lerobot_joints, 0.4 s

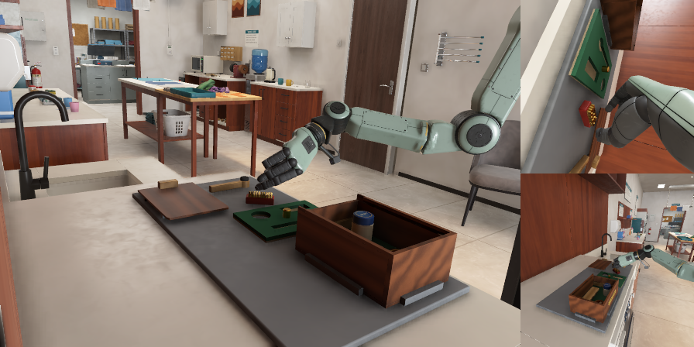R joints 20 12 87 52 -60 -128, 715 -74 69, 80 -18 -58, 22 98 0, 25, tips 19 25 148, 19 87 150, 8 52 90, -13 48 80. Torso joints 824. Base. Camera 886 868 371, -16 -95 -28, -99 16 4
{"j1.pos": 19.7, "j2.pos": 11.7, "j3.pos": 86.6, "j4.pos": 51.6, "j5.pos": -59.9, "j6.pos": -127.6, "grip.pos": 22, "thumb_x.pos": 19.5, "thumb_y.pos": 25.4, "thumb_z.pos": 148.3, "index_x.pos": 19.3, "index_y.pos": 87.1, "index_z.pos": 150.0, "middle_x.pos": 8.0, "middle_y.pos": 52.2, "middle_z.pos": 89.5, "ring_x.pos": -13.5, "ring_y.pos": 48.4, "ring_z.pos": 80.1, "t1.pos": 823.5, "forward.pos": 0.0, "left.pos": 0.0, "turn_left.pos": 0.0}

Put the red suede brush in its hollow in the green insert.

{"j1.pos": 19.7, "j2.pos": 11.4, "j3.pos": 86.0, "j4.pos": 52.3, "j5.pos": -59.0, "j6.pos": -128.9, "grip.pos": 22, "thumb_x.pos": 19.6, "thumb_y.pos": 25.5, "thumb_z.pos": 148.2, "index_x.pos": 19.6, "index_y.pos": 87.0, "index_z.pos": 149.8, "middle_x.pos": 7.1, "middle_y.pos": 52.3, "middle_z.pos": 89.7, "ring_x.pos": -13.5, "ring_y.pos": 49.1, "ring_z.pos": 80.0, "t1.pos": 823.5, "forward.pos": -0.1, "left.pos": 0.0, "turn_left.pos": 0.0}
